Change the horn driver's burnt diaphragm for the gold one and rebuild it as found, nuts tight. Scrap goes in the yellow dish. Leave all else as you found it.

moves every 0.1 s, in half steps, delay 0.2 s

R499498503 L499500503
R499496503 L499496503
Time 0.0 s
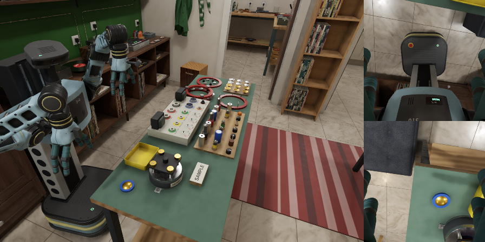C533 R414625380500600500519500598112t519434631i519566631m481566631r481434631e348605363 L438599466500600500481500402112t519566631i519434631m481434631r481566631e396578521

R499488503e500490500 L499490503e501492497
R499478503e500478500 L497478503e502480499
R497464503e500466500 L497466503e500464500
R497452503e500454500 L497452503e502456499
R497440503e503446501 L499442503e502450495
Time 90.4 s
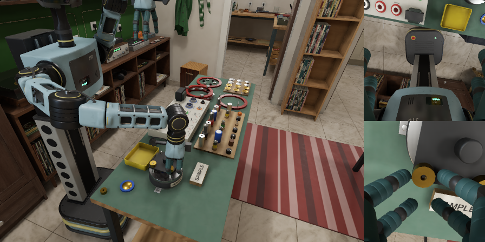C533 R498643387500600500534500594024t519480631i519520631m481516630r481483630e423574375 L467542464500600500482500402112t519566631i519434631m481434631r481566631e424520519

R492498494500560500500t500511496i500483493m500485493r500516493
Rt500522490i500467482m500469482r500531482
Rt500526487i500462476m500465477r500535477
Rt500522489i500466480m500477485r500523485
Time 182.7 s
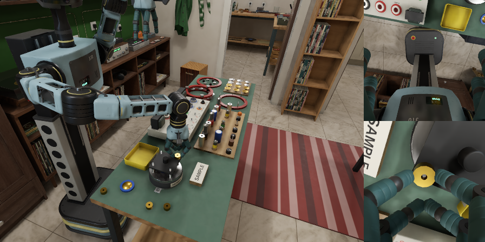C533 R499643410500600500405500469020t519482631i519518631m481506627r481493628e428576381 L467542464500600500482500402112t519566631i519434631m481434631r481566631e425520519

R502498506500528500500t500495500i500504500m500505500r500495500
R513498508500600500500t500495500i500505500m500511502r500489502e516494522
R518498509500630500500t500497500i500503500m500512503r500489503
R521498505500640500500t500500501m500511503r500490503
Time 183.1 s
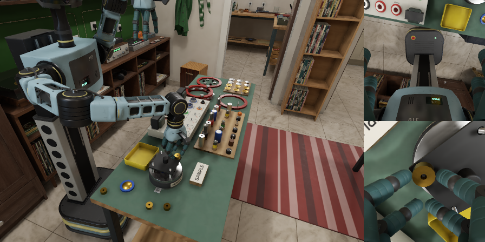C533 R498643410500600500409500460029t519477631i519522631m481511628r481488628e428576381 L467542464500600500482500402112t519566631i519434631m481434631r481566631e425520519

R520498502500642500500t500504500i500494500m500500502r500501502
R520498497500642500500t500505500i500494500m500497501r500503501
R516498492500634500500t500505500i500494500
R511498494499596498500t500505500i500496500r500502500
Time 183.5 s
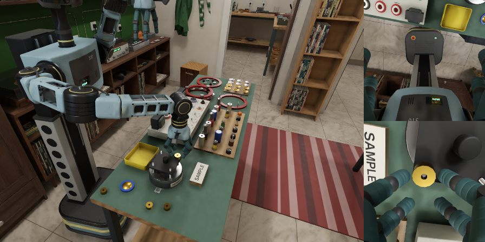C533 R502643410500600500407499537024t519479631i519520631m481517631r481482631e431576384 L467542464500600500482500402112t519566631i519434631m481434631r481566631e424520519

R505498496499554498500t500504499i500493498m500494498r500507498
Rt500511495i500481492m500482492r500518492
Rt500517492i500472486m500475487r500525487
Rt500514494i500476488m500483491r500517491
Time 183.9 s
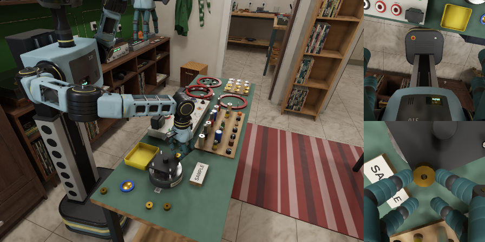C533 R503643409500600500431500572019t519482631i519518631m481510629r481490629e431576385 L467542464500600500482500402112t519566631i519434631m481434631r481566631e424520519

Rt500513495i500477490m500488495r500512495
R496498506500476500500t500512496i500478491m500490496r500510496
R488498508500434500500i500479491
R482498510498392501500t500511496m500491495r500509495
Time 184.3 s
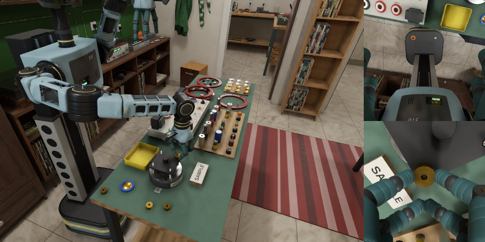C533 R503643409500600500429500571018t519483630i519517631m481506628r481494628e431576385 L467542464500600500482500402112t519566631i519434631m481434631r481566631e424520519

R478498510498368501500t500510497i500482493m500492497r500508497
R477498506498360501500t500509497i500484494m500494497r500506497
R475498502500360500500m500495497r500505497
R476498498500360500500t500508498i500486495m500496498r500504498
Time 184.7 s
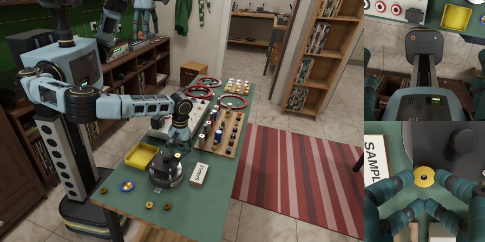C533 R501643410500600500401500513018t519483630i519517631m481506628r481494628e430576383 L467542464500600500482500402112t519566631i519434631m481434631r481566631e424520519

R476498493500360500500t500507498m500497498r500503498
R481496494500382500500m500497499
R488492496500424500500i500487496r500503499
hold
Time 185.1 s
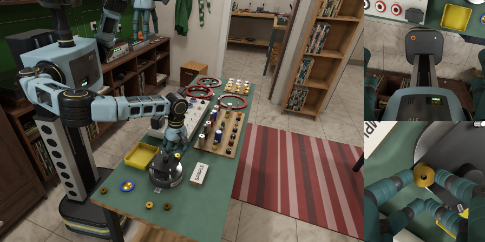C533 R497643409500600500420500440019t519482631i519517631m481506628r481493628e427576379 L467542464500600500482500402112t519566631i519434631m481434631r481566631e425520519

R496492501
Rm500497499
R499496503t500506498i500488496m500498499r500502499
Ri500489496m500499499e504496505
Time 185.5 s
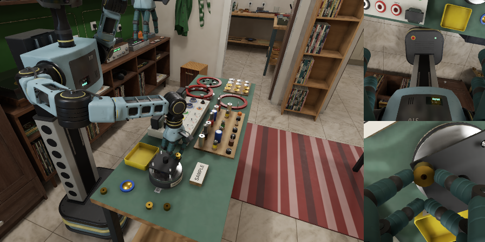C533 R497642409500600500430500429019t519482631i519517631m481507628r481493628e426576379 L467542464500600500482500402112t519566631i519434631m481434631r481566631e425520519

Rr500501499
hold
Rr500502499
Rt499507498i500487495m500497499r500503499
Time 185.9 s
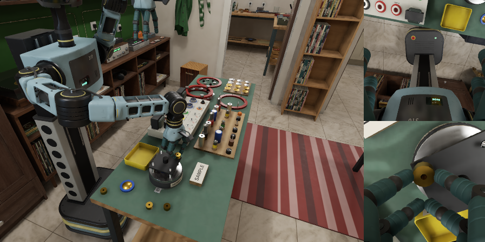C533 R497642409500600500430500429019t519482631i519517631m481507628r481493628e427576379 L467542464500600500482500402112t519566631i519434631m481434631r481566631e424519519

Rt499508498i501486495m500496499r500504499
hold
R499500503
Rt500507498i501488496m500498499r500502499
Rt500505498i500490496m500500499r500500499
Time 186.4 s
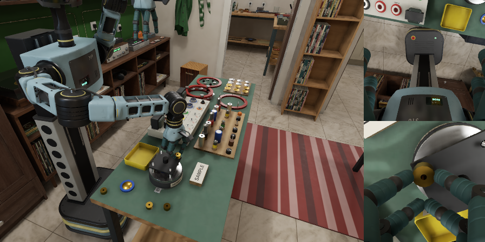C533 R497642409500600500430500429019t518482631i519517631m481507628r481493628e427576379 L467542464500600500482500402112t519566631i519434631m481434631r481566631e424519519

Rt500504498i500492497m500501500r500499500
Rt500504499m500502501r500498501
Rt500506499i500490497m500499500r500501500
R496496501t500509497i500484494m500493497r500507497
R496482501
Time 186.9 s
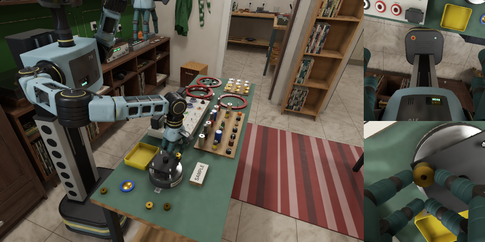C533 R497642409500600500430500429019t518482631i519517631m481508629r481492629e427576379 L467542464500600500482500402112t519566631i519434631m481434631r481566631e424519519

R493468498t500508497i500486495m500496498r500504498
R481454483t500506498i500488496m500498499r500502499
R464450464i500489496m500499499r500501499
R443458440
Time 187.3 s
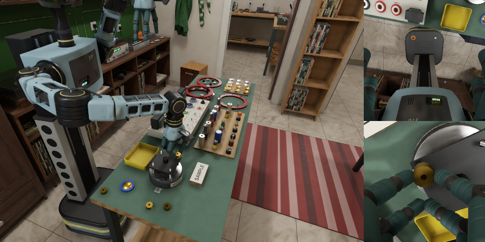C533 R496639408500600500430500429019t518482631i519517631m481506628r481494628e426574378 L467542464500600500482500402112t519566631i519434631m481434631r481566631e424519519

R428470421
R418488410t500507498i500487495m500497499r500503499
R414502405t500508498i500486495m500496499r500505499
R412518406499500503500t500508497m500495498r500505498
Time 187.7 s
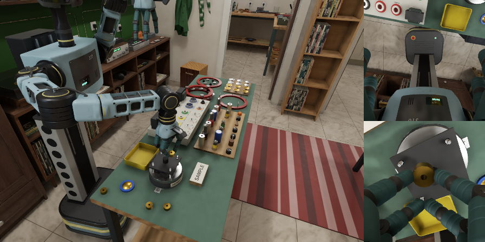C533 R488633399501600500430501429019t518482631i519517631m481507628r481493628e415572367 L467542464500600500482500402112t519566631i519434631m481434631r481566631e424519519

R415532409
R419552414t500507498i500488496m500497499r500503499
R425566420m500498499r500502499
R436584433
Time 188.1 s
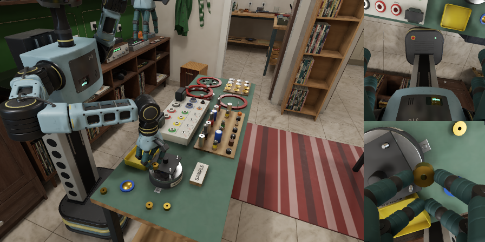C533 R474636383501600500430501429019t518482631i519517631m481507628r481494628e399575358 L467542464500600500482500402112t519566631i519434631m481434631r481566631e425519519

R449594446t500506498i500489496r500502499
R464600464m500498499r500501499e480520492
R478594478e497514499
R487578492i499490496e505514502
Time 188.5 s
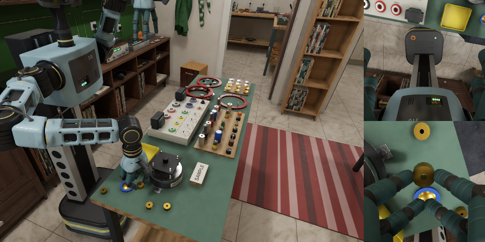C533 R464650372500600500430500429019t518482631i519517631m481507628r481493628e391579355 L467542464500600500482500402112t519566631i519434631m481434631r481566631e425519519

R493560498i499489496r500502499e512516504
R496540499t501507498i499488496m500497499r500503499e510512503
R498522501t501508497i499487495m500496498r500504498
R498510501i499487495
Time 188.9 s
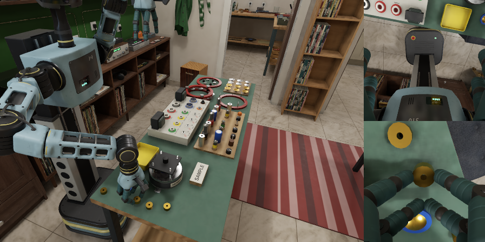C533 R462663370500600500430500429019t518482631i519517631m481507628r481493628e392581355 L467542464500600500482500402112t519566631i519434631m481434631r481566631e425520519

R499504503i499487495
R499502503i499486495r500505499
Rt499509497i499484494m500494498r500506498
Rt499510497i499483493m500493497r500507497
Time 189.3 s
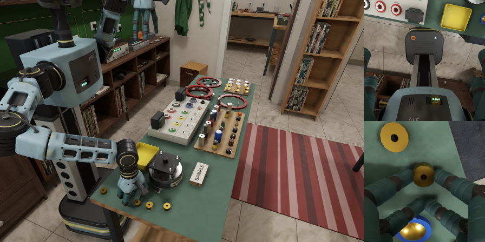C533 R462665370500600500430500429018t519482630i519517631m481506628r481493628e392581355 L467542464500600500482500402112t519566631i519434631m481434631r481566631e425520519

hold
Rt500509497i500484494m500494497r500506497
Ri500485494
Rt500505499i500492498m500497499r500503499
Rt499500500i500499500m500499500r500500501
Rt500498500i500502500m500502500r500498500
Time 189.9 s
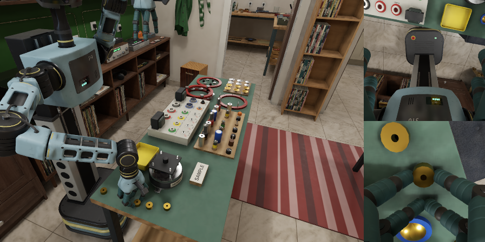C533 R462665370500600500430500429018t518482630i519517631m481506628r481494628e392582355 L467542464500600500482500402112t519566631i519434631m481434631r481566631e425520519

Rt500496500i500504500m500504500r500496500
Rt500494500i500506500m500511501r500489501
Rt500494500i500506500m500512502r500488502
Rt500498500i500506500m500511502r500489502
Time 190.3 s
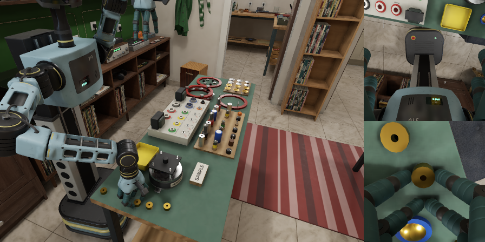C533 R462666370500600500430500429025t518478631i519519631m481511629r481489629e392582355 L467542464500600500482500402112t519566631i519434631m481434631r481566631e425520519

Ri500505500r500493501
Ri500504500m500504501
Ri500501500r500496500
R499486503500502500500t500501500i500497500m500499500r500501500
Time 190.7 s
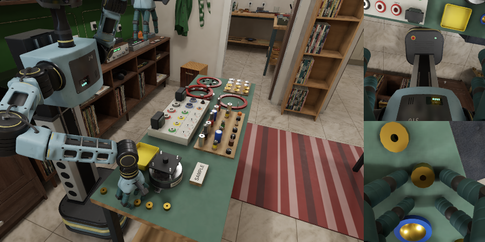C533 R462666370500600500430500429034t518476631i519525631m481521631r481479631e392582355 L467542464500600500482500402112t519566631i519434631m481434631r481566631e425520519

R499464503500506500500t500505499i500491498m500493498r500507498
R502436506500518500500t500510497i500483495m500484495r500517495
R506410511500534500500t500515495i500476491m500477491r500523491
R515394524500550500500t500497502i500504502m500507502r500493502
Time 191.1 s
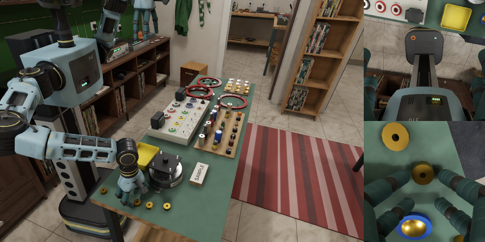C533 R462661370500600500427500431021t518480630i519518629m481515629r481485629e391581355 L467542464500600500482500402112t519566631i519434631m481434631r481566631e425520519

R528384539500562500500i500512504
R543388557500568500500
R557398571500570500500e564464524
R566416585500570500500
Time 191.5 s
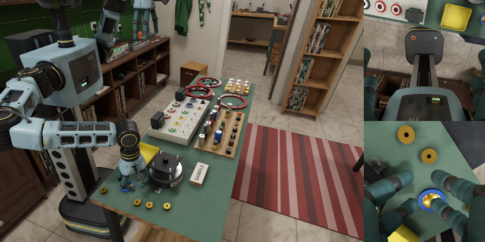C533 R466644375500600500410500457025t518479631i519519630m481519630r481481630e393577356 L467542464500600500482500402112t519566631i519434631m481434631r481566631e425520519

R574432597500570500500
R579454604500572500500
R582474607500572500500
R575504599500566500500
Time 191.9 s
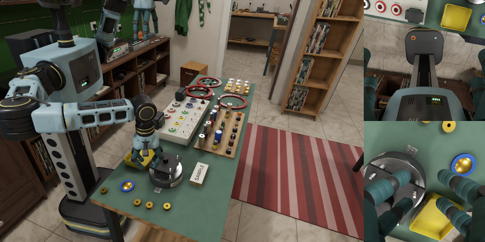C533 R478631389500600500400500496028t518478632i519522631m481522631r481478631e407571362 L467542464500600500482500402112t519566631i519434631m481434631r481566631e425520519

R560532581500558500500
R541552556501544497500
R519558531
R507550513501512497500
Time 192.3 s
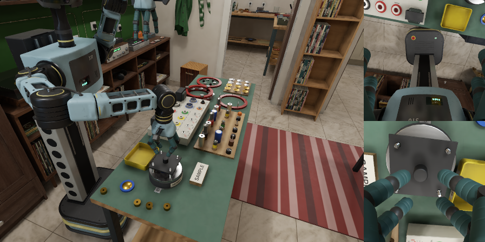C533 R489635403499600500405499530028t518478632i519522631m481522631r481478631e420572372 L467542464500600500482500402112t519566631i519434631m481434631r481566631e425520519

R499536503
R498524501
R498516501
R499510503t500506499i500496500m500495500r500505500
